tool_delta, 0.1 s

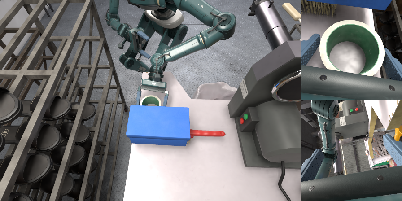R -44 628 730, 67 0 -74, 0 100 0, 110. L -30 690 407, -19 60 -78, -97 0 24, 110. Camera 730, -4 84 54, 100 4 0

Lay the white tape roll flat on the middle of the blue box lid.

R500500500 L499500506500500500500
